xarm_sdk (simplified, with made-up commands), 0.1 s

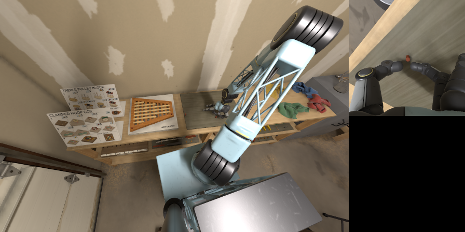R 449 -344 52, 0 1 -100, 79 61 0, 16, tips 0 -21 158, 30 125 157, 0 18 160, -30 123 158. Base. Head -16 57. Camera 7 184 930, 52 -15 -84, -27 -96 0
arm.set_servo_cartesian([448.5, -344.2, 52.1, 179.9, -0.4, 127.9])
arm.set_gripper_position(87)
arm.move_thumb(0.0, -20.6, 157.6)
arm.move_index(30.3, 124.7, 157.0)
arm.move_middle(0.0, 18.2, 160.0)
arm.move_ring(-30.3, 123.3, 158.3)
base.move(0.0, 0.0, 0.0)
head.move(-15.9, 57.3)

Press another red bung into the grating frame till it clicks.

arm.set_servo_cartesian([449.2, -341.9, 47.0, 179.9, -0.5, 128.1])
arm.move_thumb(0.0, -20.6, 157.7)
arm.move_index(30.3, 124.4, 157.2)
arm.move_middle(0.0, 18.2, 159.8)
arm.move_ring(-30.3, 125.1, 156.7)
